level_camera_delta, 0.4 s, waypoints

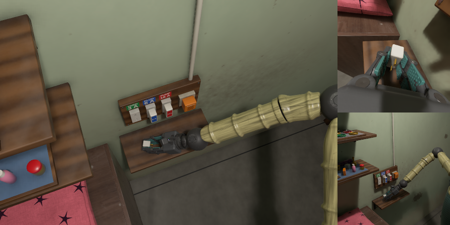R -83 1131 397, -83 56 8, 10 0 100, 25. Base. Camera 1177, 0 90 44, 100 0 0

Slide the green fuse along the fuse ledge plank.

R598500508500454500475 B500500500
